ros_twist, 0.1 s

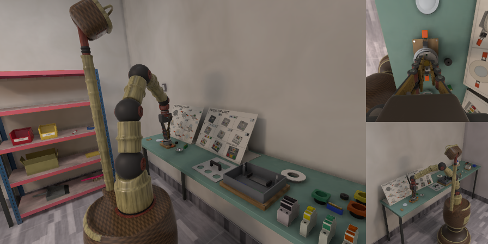R 467 421 76, 0 0 -100, 100 -1 0, 13. Base. Camera -177 -697 484, 57 79 -23, 80 -60 -7

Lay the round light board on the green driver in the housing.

twist: {linear: {x: -0.014, y: 0.000, z: -0.020}, angular: {x: -0.01, y: 0.01, z: 0.09}}
gripper: {position: 0.009}
cmd_vel: {linear: {x: 0.000, y: 0.000}, angular: {z: 0.00}}
